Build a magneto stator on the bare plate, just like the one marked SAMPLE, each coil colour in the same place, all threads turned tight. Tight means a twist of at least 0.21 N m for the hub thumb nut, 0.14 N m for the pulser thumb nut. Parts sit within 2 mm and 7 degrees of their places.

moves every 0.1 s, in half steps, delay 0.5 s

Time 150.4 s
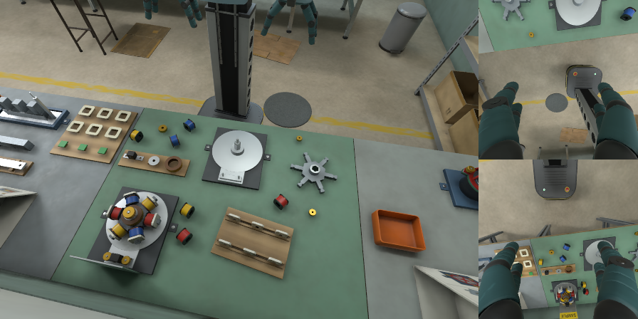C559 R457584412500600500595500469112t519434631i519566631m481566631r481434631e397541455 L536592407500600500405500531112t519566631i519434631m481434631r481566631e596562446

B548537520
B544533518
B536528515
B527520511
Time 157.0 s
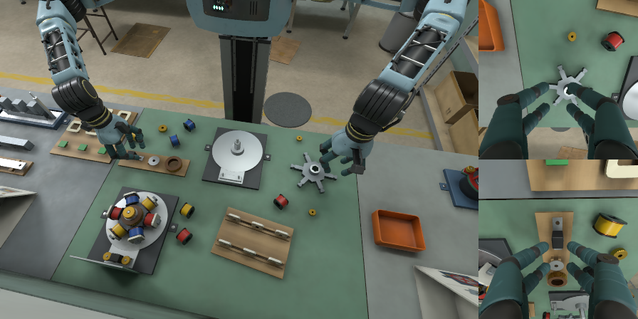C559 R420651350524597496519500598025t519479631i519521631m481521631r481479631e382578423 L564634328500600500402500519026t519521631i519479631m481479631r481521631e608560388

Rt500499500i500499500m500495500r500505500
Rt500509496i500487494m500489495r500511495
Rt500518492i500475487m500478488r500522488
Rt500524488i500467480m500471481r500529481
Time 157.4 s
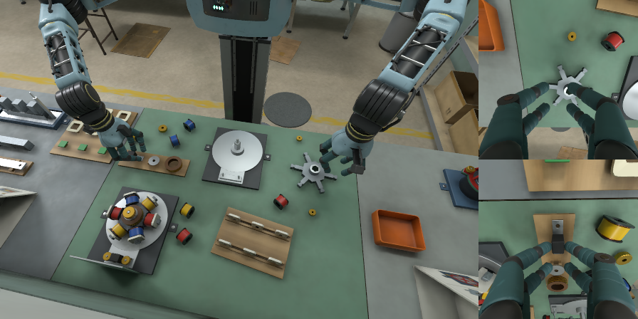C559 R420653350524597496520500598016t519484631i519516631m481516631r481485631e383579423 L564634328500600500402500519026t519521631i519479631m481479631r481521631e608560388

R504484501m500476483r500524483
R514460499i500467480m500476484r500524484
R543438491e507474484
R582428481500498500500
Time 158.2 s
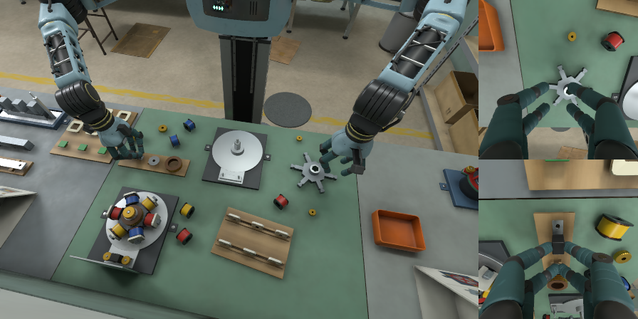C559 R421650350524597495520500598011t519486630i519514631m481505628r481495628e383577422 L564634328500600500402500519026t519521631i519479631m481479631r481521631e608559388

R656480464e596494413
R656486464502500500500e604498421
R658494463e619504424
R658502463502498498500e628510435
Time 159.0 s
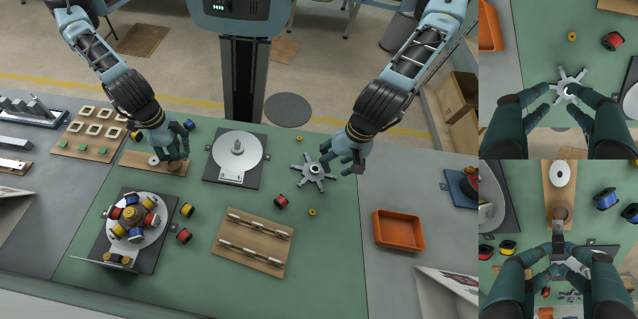C559 R465637338524597499519497598011t519486630i519514631m481505628r481495628e407573397 L564634328500600500402500519026t519521631i519479631m481479631r481521631e608559388

R541534492
hold
hold
R498502502
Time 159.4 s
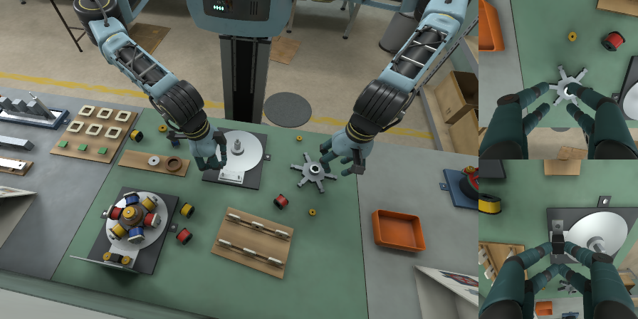C559 R490639332524597500518495598011t519486630i519514631m481505628r481495628e429576389 L564634328500600500402500519026t519521631i519479631m481479631r481521631e608560388

hold
hold
hold
hold
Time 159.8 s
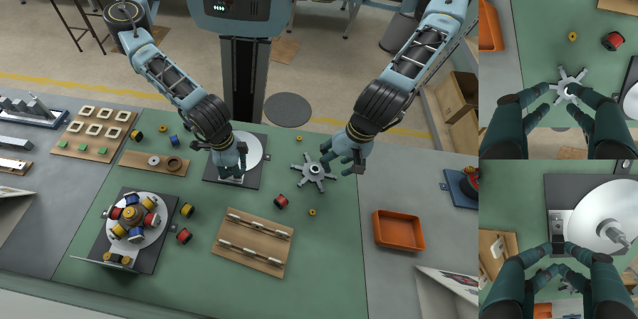C559 R498644330524597501518495598011t519486630i519514631m481505628r481495628e436579388 L564634328500600500402500519026t519521631i519479631m481479631r481521631e608560388

hold
R497498505
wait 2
R496498503
Rt500521490i500466479
hold
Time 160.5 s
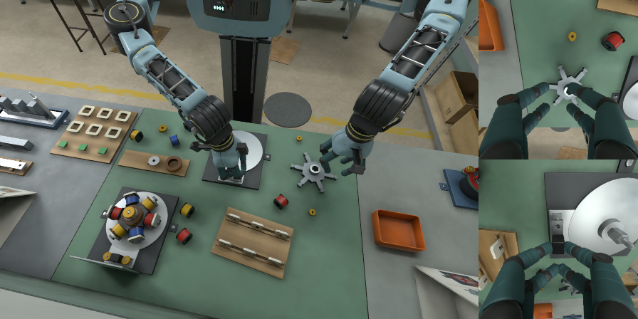C559 R498644330524597500518495598011t519486630i519514631m481505628r481495628e436579389 L564634328500600500402500519026t519521631i519479631m481479631r481521631e608560388

hold
R496500503500500498500
R496504503
R496508503
R498512502500500498500
R498514502
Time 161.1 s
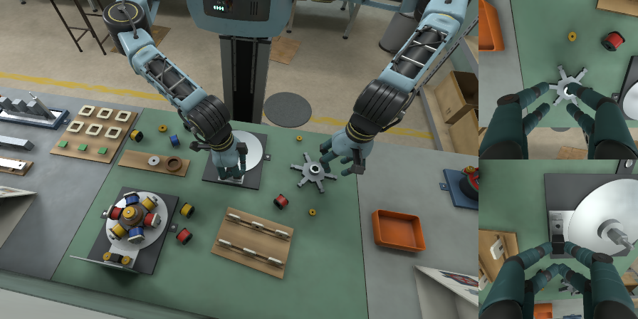C559 R498644330524597500518495598011t519486630i519514631m481505628r481495628e436579389 L564634328500600500402500519026t519521631i519479631m481479631r481521631e608560388

R498518502
R498518502
R498518502
R499514504
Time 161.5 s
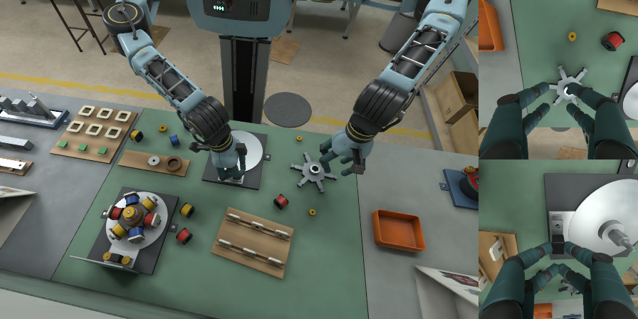C559 R497645330525597500518495598011t519486630i519514631m481505628r481495628e435580389 L564634328500600500402500519026t519521631i519479631m481479631r481521631e608560388

hold
R498504502
hold
hold
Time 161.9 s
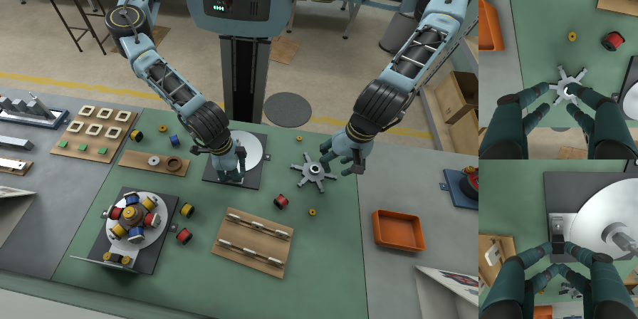C559 R498649330526597500518495598011t519486630i519514631m481505628r481495628e436581389 L564634328500600500402500519026t519521631i519479631m481479631r481521631e608560388

hold
Rt500516493i500473485m500482489r500519488
Rt500506498i500490496m500493497r500507497
Rt500499500i500501500m500501500r500499500
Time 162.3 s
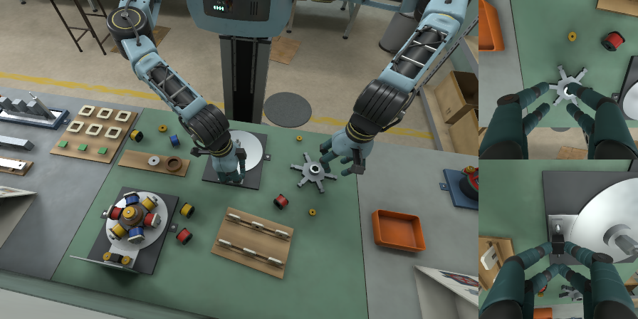C559 R498650330526597500518495598011t519486630i519514631m481505628r481495628e436582389 L564634328500600500402500519026t519521631i519479631m481479631r481521631e608560388

Rt500497500i500503500m500503500r500497500
Rt500495500i500504500m500504500r500495500
hold
Rt500498500m500505500r500494500
Rm500507501r500493501
R497494505t500500501i500501500m500508502r500492502 L498500500
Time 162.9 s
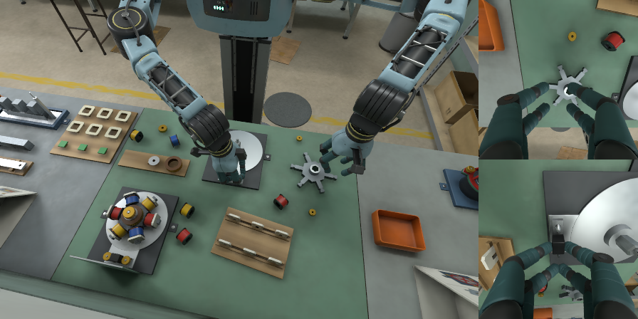C559 R498650330525597500518495598015t519485630i519516631m481507629r481494629e436582389 L564634328500600500402500519026t519521631i519479631m481479631r481521631e608560388

R491474506498498500500r500494502 L487508484
R479452508498498502500t500494501i500506500m500510502r500490502 L473522467
R446434515500494508500t500487500i500513500m500515501r500485501e449456502 L455540442
R411428524500492512500e426448507 L444556424498502500500
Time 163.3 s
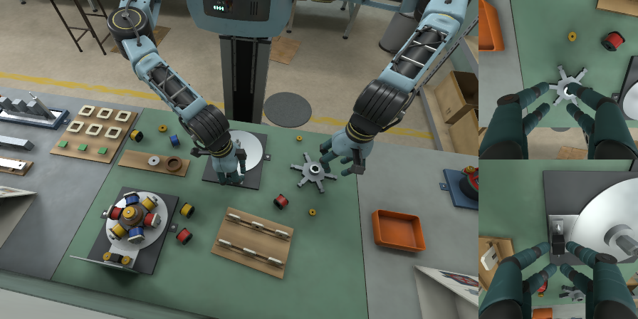C559 R498650330526597500518495598022t519481630i519519631m481512629r481488629e436582389 L564634328500600500402500519026t519521631i519479631m481479631r481521631e608560388

R380430533502488518500 L443566422
R365440540500486520500m500504500r500496500 L449570433e412538440
R358450544501486522500 L464562456e435534460
R356462544501486522500 L481550477e459526478
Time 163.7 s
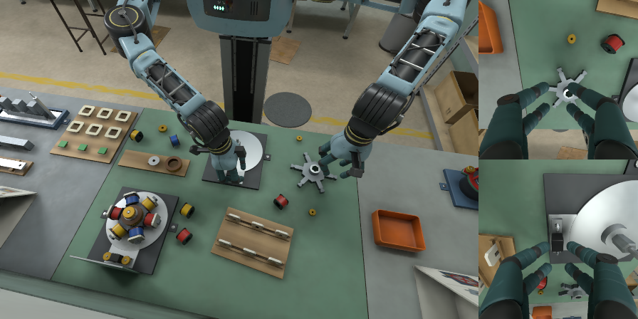C559 R496646331525597499517496598029t519477631i519522631m481521631r481479631e432579389 L562636324500600501402500519026t519521631i519479631m481479631r481521631e603560383

R362476543500486520500 L492532491
R373490538500488520500
R402508530499490516500
R433520520
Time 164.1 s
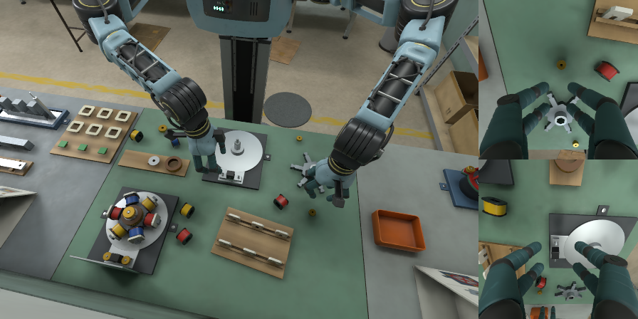C559 R477635335515599500511498599048t519468631i519532631m481532631r481468631e415570393 L553647312500600501402500520026t519521631i519479631m481479631r481521631e589565373

R464520512501496506500
R483512508
hold
hold
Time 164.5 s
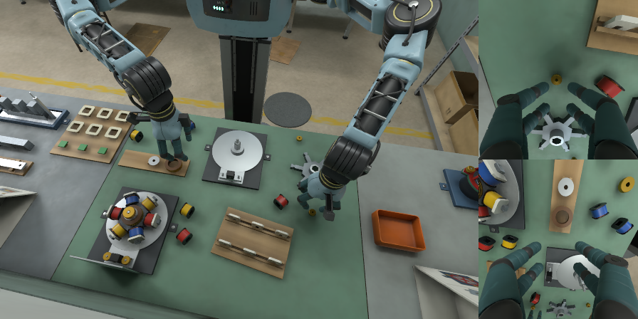C559 R455631342504600500504500600048t519468631i519532631m481532631r481468631e402567401 L552652310500600500402500520026t519521631i519479631m481479631r481521631e587567371

hold
L502510502
L504522501500498500500
L504532501
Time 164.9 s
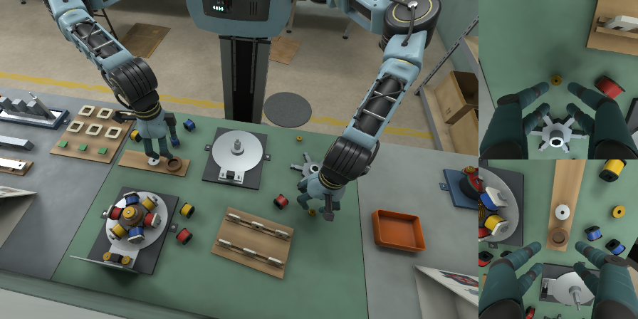C559 R449634343501600500502500600048t519468631i519532631m481532631r481468631e400568402 L552652310500600500402500520026t519521631i519479631m481479631r481521631e587567371

L502532502
L500524502
L501516504
L500508502
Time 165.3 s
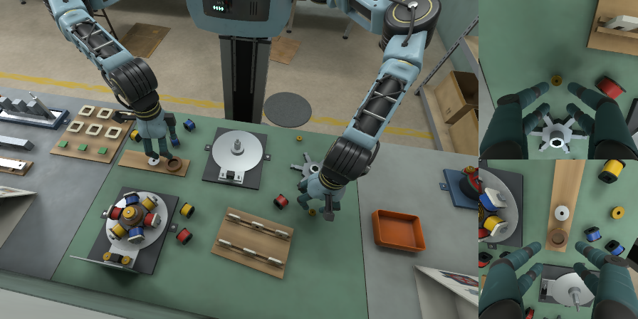C559 R448634344500600500502500600048t519468631i519532631m481532631r481468631e400568402 L552654309500600500402500520026t519521631i519479631m481479631r481521631e587568371

hold
hold
hold
Lt500496500i500505500m500505500r500495500
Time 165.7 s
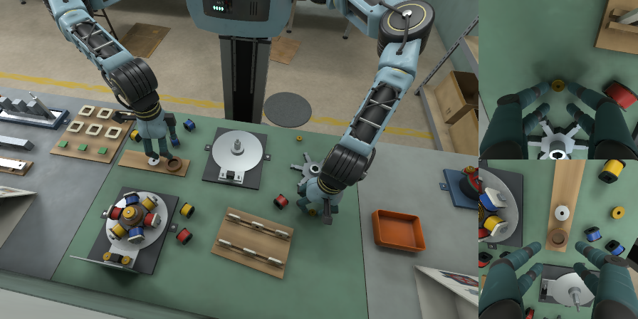C559 R448634344500600500502500600048t519468631i519532631m481532631r481468631e400568402 L552658309500600500402500519026t519521631i519479631m481479631r481521631e586571371

hold
Lt500496500i500505500m500505500r500495500
Lt500496500i500505500m500505500r500495500
Lt500496500i500505500m500505500r500495500
Lt500501500i500500499m500505500r500495500
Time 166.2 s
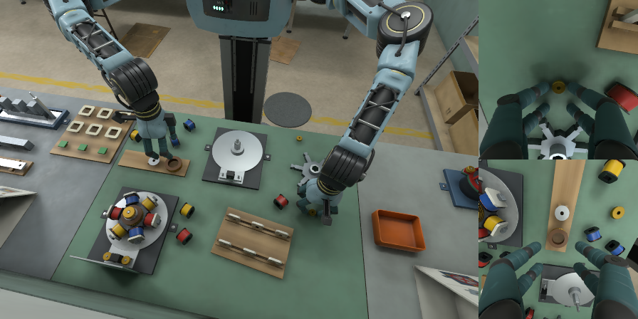C559 R448634344500600500502500600048t519468631i519532631m481532631r481468631e400568402 L553659309500600500402500519026t519521631i519479631m481479631r481521631e585571371

Lt500499500i500503499m500501500r500499500
Lt500495498i500508497m500505498r500496498
Lt500491497i500513496m500509496r500491496
Lt500490497i500514495m500511495r500489495
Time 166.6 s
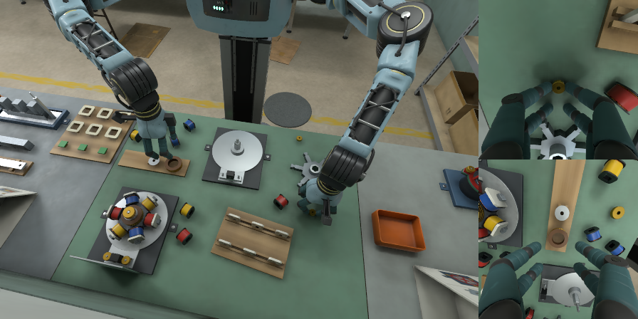C559 R448634344500600500502500600048t519468631i519532631m481532631r481468631e400568402 L552659309500600500402500519016t519516631i519484632m481486631r481514631e585571371

Lr500492496
Lt500491497i500515494
hold
hold
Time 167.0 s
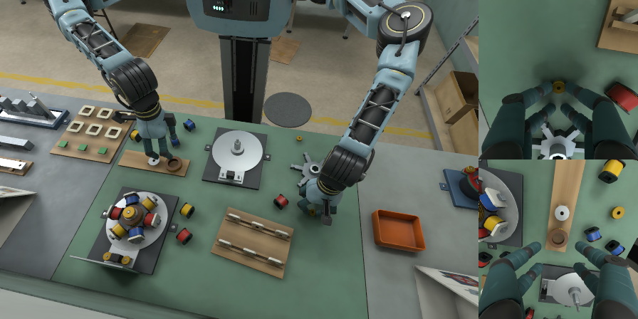C559 R448634344500600500502500600048t519468631i519532631m481532631r481468631e400568402 L553659309500600500402500519014t519516631i519485631m481492630r481509629e585571371

L487474509500508500500
L471448518500518500500
L437430533500540498500e498460500
L408428550500560498500e487456497
L382438561500576498500e471464490
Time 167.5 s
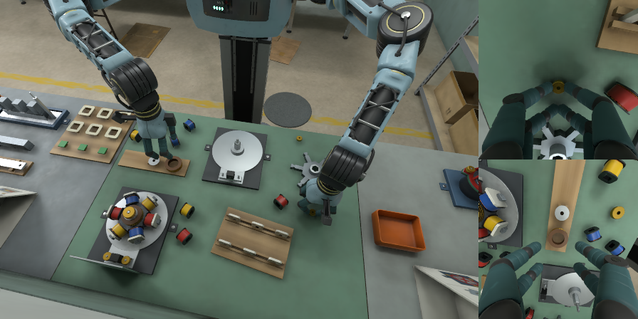C559 R448634344500600500502500600048t519468631i519532631m481532631r481468631e400568402 L552659309500600500402500519014t519515631i519485631m481494629r481506628e585571371

L371448565500582498500e458470486
L364460565500586500500e445482481
L364470565500586500500e437486480
L366484562500584500500e426498478
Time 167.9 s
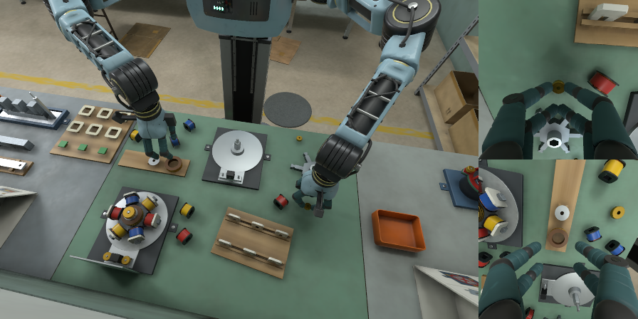C559 R449634344500600500502500600048t519468631i519532631m481532631r481468631e400568402 L544650313500600499407501537014t519515631i519485631m481494629r481506628e586566371

L377498556500578500500e425506481
L405516542500558500500e434512485
L441530529500538502500
L470526514500518502500
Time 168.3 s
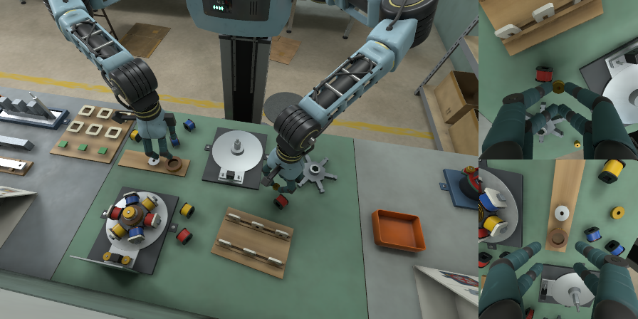C559 R448634344500600500502500600048t519468631i519532631m481532631r481468631e400568402 L522643323501600499435502576014t519515631i519485631m481494629r481506628e579561369

hold
hold
hold
hold
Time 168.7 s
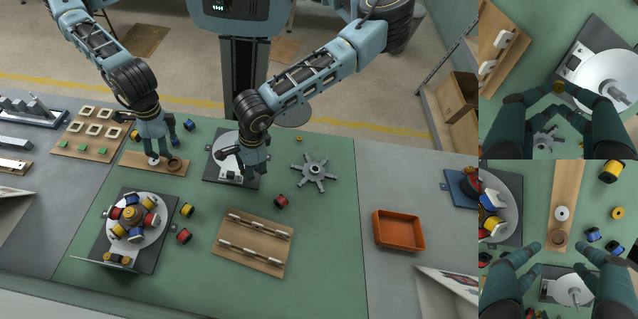C559 R448634344501600500502500600048t519468631i519532631m481532631r481468631e400568402 L505644331501600498467502594014t519515631i519485631m481494629r481506628e568562366

L504500501
L508502498
L508504500
L504506501
L502510502
L500514502
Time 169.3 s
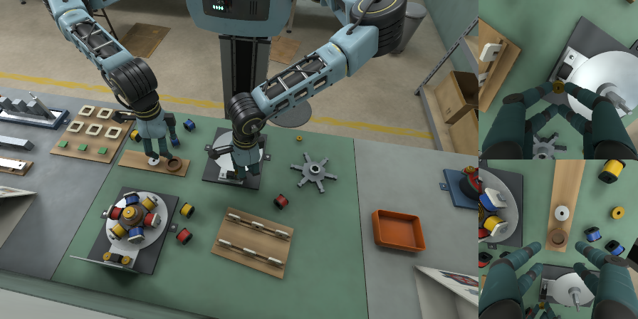C559 R448634344501600500502500600048t519468631i519532631m481532631r481468631e400568402 L504647332500600498469502595014t519515631i519485631m481494629r481506628e567563366

L500516502
L500514502
L500510502
hold
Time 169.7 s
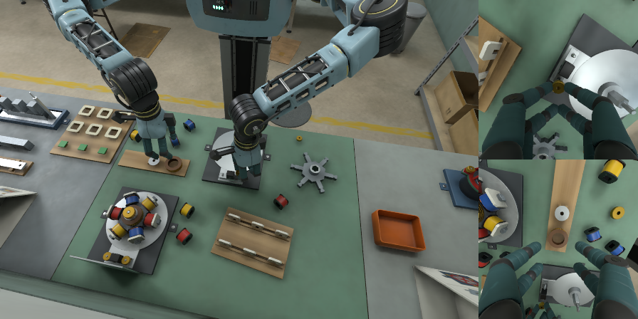C559 R448634344500600500502500600048t519468631i519532631m481532631r481468631e400568402 L505647331500600498469501595014t519515631i519485631m481494629r481506628e567564366

hold
hold
L500504502
L502510502500506500500
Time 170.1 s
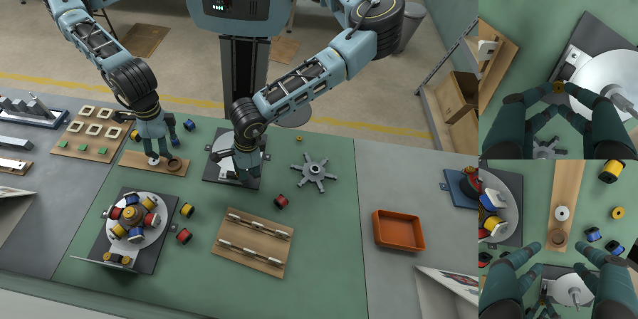C559 R448634344501600500502500600048t519468631i519532631m481532631r481468631e400568402 L504650331500600499469501595014t519515631i519485631m481494629r481506628e567565366

L503510495500538500500
L502508489500574500500
L501504485500600500500e494512499
L501502484500610502500e494512499
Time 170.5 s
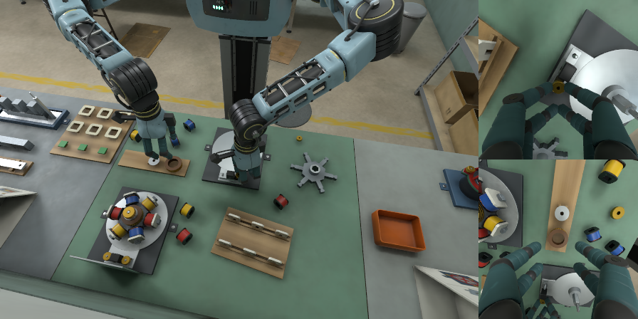C559 R448634344501600500502500600048t519468631i519532631m481532631r481468631e400568402 L504651331500600498469501595014t519515631i519485631m481494629r481506628e567566366

L497502484500614502500e487508498
L495502485500610500500e487514498
L496500489498580500500e487512497
hold
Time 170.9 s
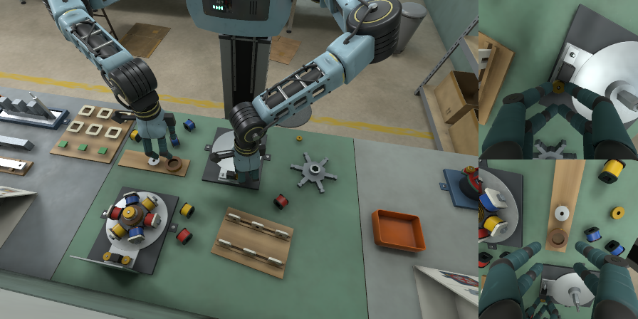C559 R448634344501600500502500600048t519468631i519532631m481532631r481468631e400568402 L505652330500600499486501599014t519515631i519485631m481494629r481506628e566567366

L500500500498516500500
hold
hold
hold
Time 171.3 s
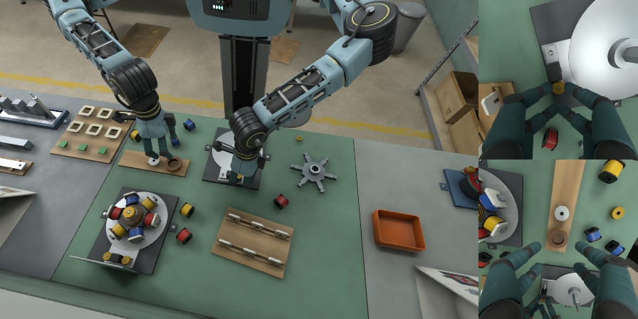C559 R448634344500600500502500600048t519468631i519532631m481532631r481468631e400568402 L504652328499600500547501588014t519515631i519485631m481494629r481506628e565568365

Lt500495499i500507498m500503499r500497499
Lt500499500i500499500m500499500r500499500
Lt500502500i500498500m500498500r500502500
Lt500504500i500496500m500496500r500504500
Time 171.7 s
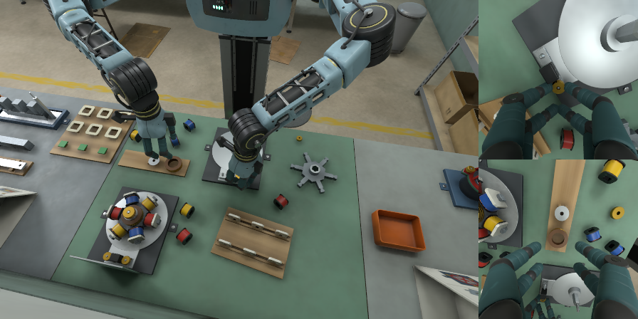C559 R448634344501600500502500600048t519468631i519532631m481532631r481468631e400568402 L504652327498600499564502577014t519515631i519485631m481494629r481506628e565569365

Lr500504500
Lm500496500r500504500
L500498502m500493502r500506502
Lm500493502r500507502
L501498504502486500500m500494502r500506502
L500498508502464500500i500501500m500496501r500504501
L500496510502442498500r500503501
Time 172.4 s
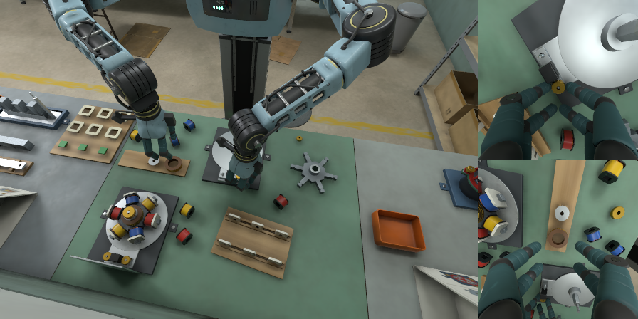C559 R448634344501600500502500600048t519468631i519532631m481532631r481468631e400568402 L504653327498600499563502577021t519519631i519481631m481490629r481510628e565569365

L501496514502430498500
L504496501502434498500
L512498477500450500500e491504498
L533498471500470500500e508500500
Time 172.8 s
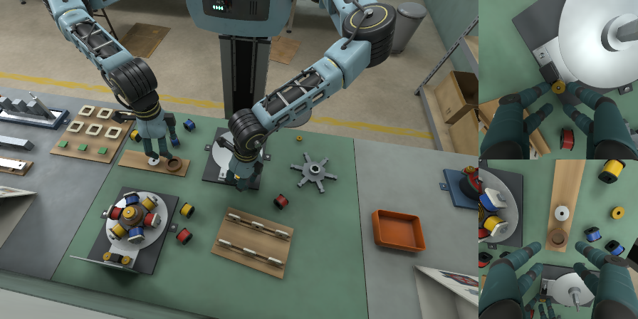C559 R448634344501600500502500600048t519468631i519532631m481532631r481468631e400568402 L504653327499600500561501580023t519520631i519480632m481483631r481517630e565569365

Re504500499 L563500491t500497499e544490505
L558500523500494500500
R502500500 L514502556t500495499
L456498556t500499500
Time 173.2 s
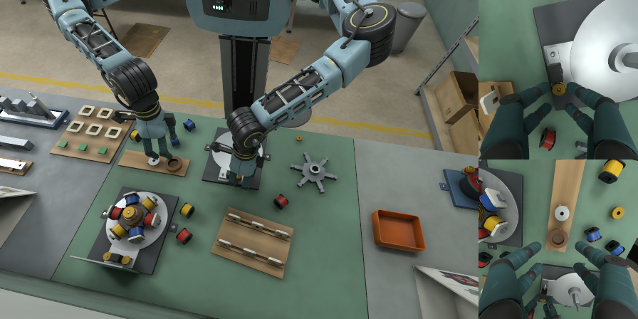C559 R448634344501600500502500600048t519468631i519532631m481532631r481468631e400568402 L504652328500600500528500596022t519520631i519481631m481482631r481519631e565569365

L417498523
L431498482
L476500452i500505498
L539498453i500504499e510506500
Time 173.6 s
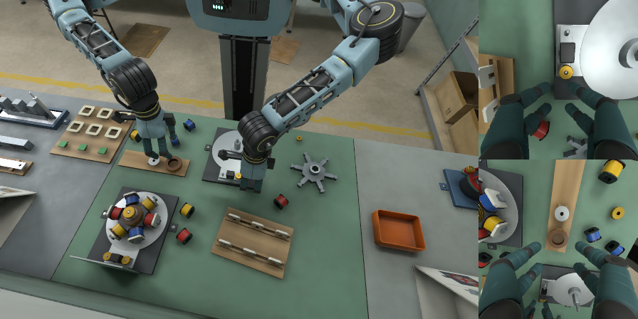C559 R448634344501600500502500600048t519468631i519532631m481532631r481468631e400568402 L512652327500600500519500598022t519519631i519481631m481482631r481519631e571567366

Re504498497 L584498483e559490508
L577500519e568482511
L523500552t499492498e534484505
L459500551t500498500
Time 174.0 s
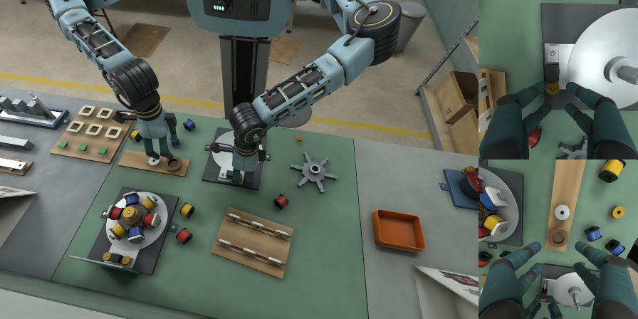C559 R448634343500600500502500600048t519468631i519532631m481532631r481468631e400568402 L502652329500600501518499598023t519519631i519479632m481482631r481519631e563569365

L415498522
L429498482t500501500
L478498451
L541498453i500504499
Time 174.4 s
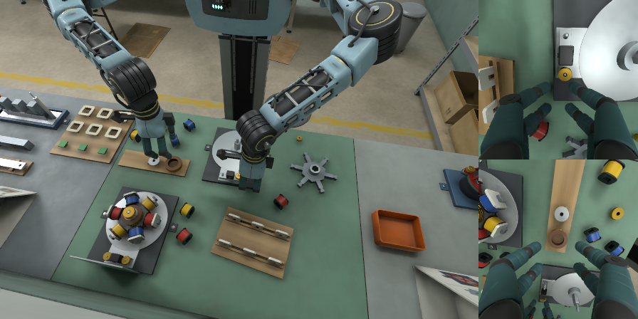C559 R448634344500600500502500600048t519468631i519532631m481532631r481468631e400567402 L512652327500600500519500598022t519520631i519481631m481482631r481519631e571567366

Re502502500 L586498482i500501499e561492508
L575500519t499494499
L521500553t499493499
L458500554t500498500
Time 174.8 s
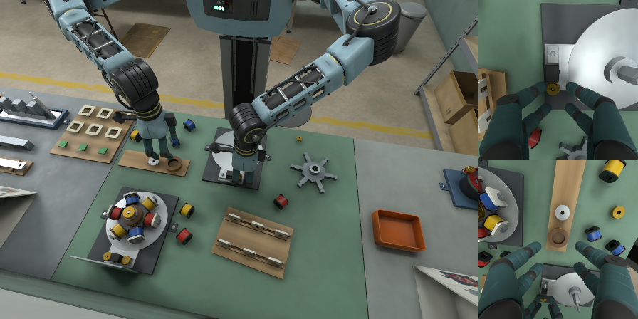C559 R448634343500600500502500600048t519468631i519532631m481532631r481468631e400567402 L501652329500600500518500598023t519519631i519479632m481482631r481519631e563569365

L417498521
L431498482t500501500
L478498451i500506499
L541498453e510506500
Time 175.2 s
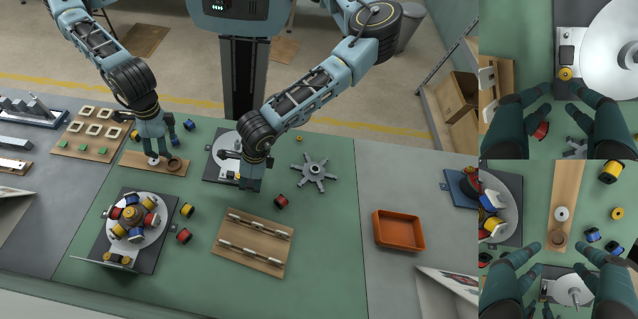C559 R448634344500600500502500600048t519468631i519532631m481532631r481468631e400567402 L512652327500600500519500598022t518520631i519481631m481482631r481519631e571567366

L584498483e557490509
L575500519t500494499
L521502553t500493498
L459500551t500498500
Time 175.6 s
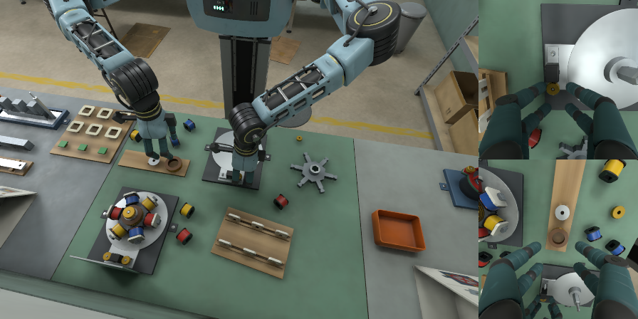C559 R448634344500600500502500600048t519468631i519532631m481532631r481468631e400567402 L502652329500600501518499598024t518519631i519479631m481482631r481519631e563569365

L415498522
L429498480
L478498451i500505499
L542498455e512506500
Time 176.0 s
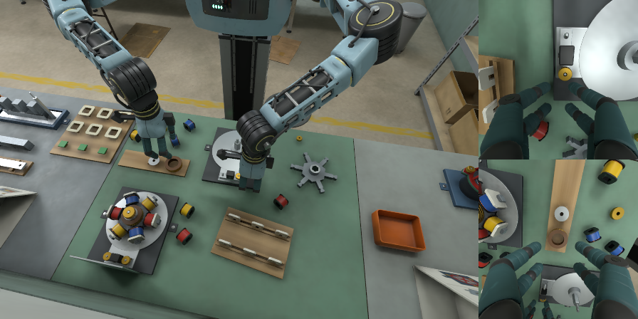C559 R448634344501600500502500600048t519468631i519532631m481532631r481468631e400567402 L511652326500600500519500598023t519521631i519481631m481482631r481519631e570568366

L587498484e559490508
L575500517t499494498
L513500544t500493498
L460500545t500499499
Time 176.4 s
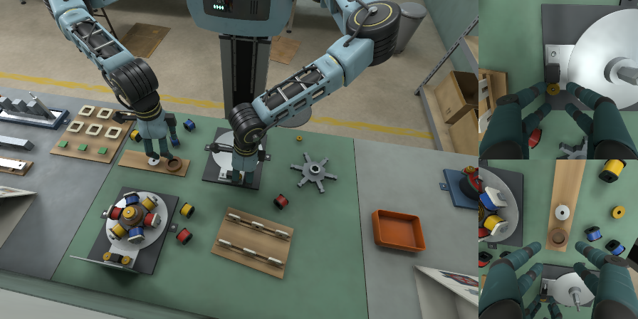C559 R449634343500600500502500600048t519468631i519532631m481532631r481468631e400567402 L502652330500600500518500598024t519519631i519478632m481482631r481519631e564569365

L440498518
L456498495
L474500491
hold
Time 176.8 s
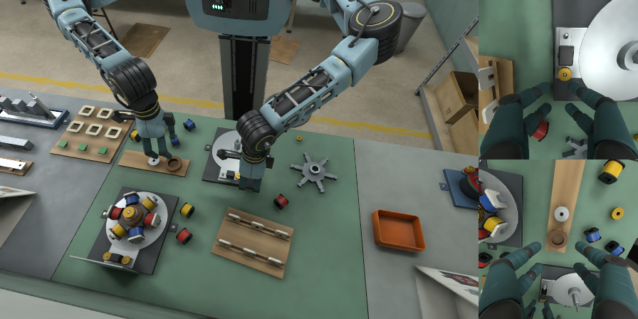C559 R448634344500600500502500600048t519468631i519532631m481532631r481468631e400567402 L511652327500600500519500598022t518519631i519481631m481482631r481519631e571568366

L500498498
hold
hold
hold
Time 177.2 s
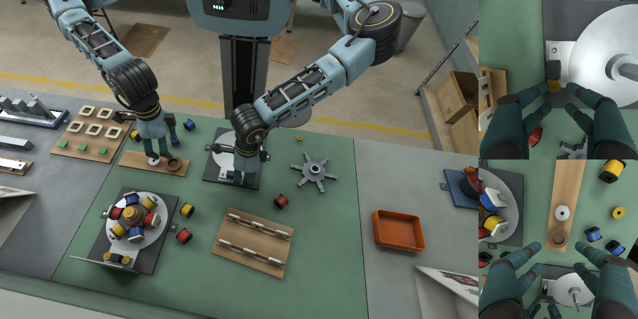C559 R448634344501600500502500600048t519468631i519532631m481532631r481468631e400567402 L504652330500600500519500598023t519519631i519479631m481482631r481519631e565569365

hold
L510498480498500500500
L523498463
L552498475
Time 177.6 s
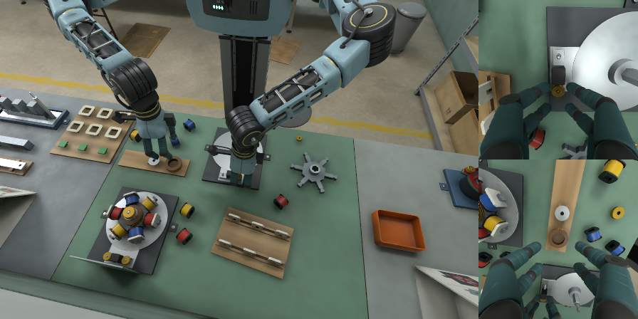C559 R448634344500600500502500600048t519468631i519532631m481532631r481468631e400567402 L503652329500600500519500598022t519519631i519481631m481482631r481519631e565569365

Re502504498 L572500504e555488509
L541500539t500492499
L486500560t500497500
L433498540t500499500
L415498503t500501500
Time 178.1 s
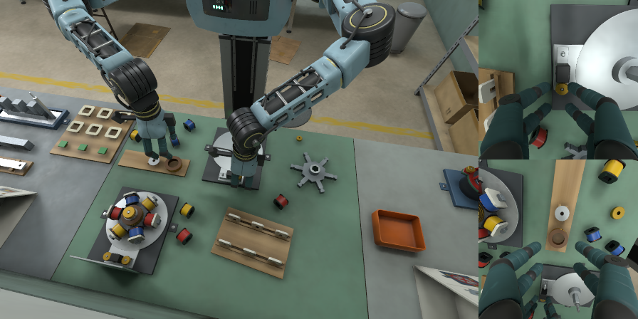C559 R448634344501600500502500600048t519468631i519532631m481532631r481468631e400567402 L505652326500600500519500598028t519525632i519481631m481482631r481519631e566569366

L452498463
L510500447i500506499
L567498466e537500503
Re502504498 L588500502i500501500e568486511
